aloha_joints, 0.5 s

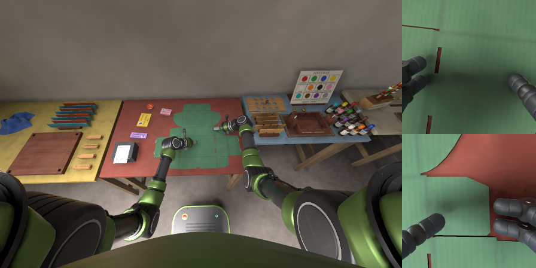R joints 4 20 63 51 -74 65, 657 -160 16, 38 12 -92, 5 -99 -11, 48, tips 0 -33 130, 12 32 130, -12 32 130. L joints -12 0 90 36 -58 81, 567 88 22, 51 6 -86, 4 -100 -5, 92, tips 0 54 145, 12 -54 146, -12 -55 146. Torso joints 670. Base. Camera 97 -2 882, 53 -1 -85, -2 -100 0
[-0.203, -0.004, 1.565, 0.628, -1.007, 1.413, 0.73, 0.000, 0.054, 0.145, 0.012, -0.054, 0.146, -0.012, -0.055, 0.146, 0.072, 0.351, 1.094, 0.893, -1.288, 1.129, 0.38, 0.000, -0.033, 0.130, 0.012, 0.032, 0.130, -0.012, 0.032, 0.130, 0.670, 0.000, 0.000, 0.000]

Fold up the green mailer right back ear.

[-0.210, 0.004, 1.527, 0.613, -0.990, 1.416, 0.75, 0.000, 0.058, 0.146, 0.012, -0.054, 0.146, -0.012, -0.053, 0.148, 0.072, 0.361, 1.078, 0.894, -1.285, 1.125, 0.38, 0.000, -0.033, 0.129, 0.012, 0.032, 0.130, -0.012, 0.032, 0.130, 0.669, 0.000, 0.000, 0.000]
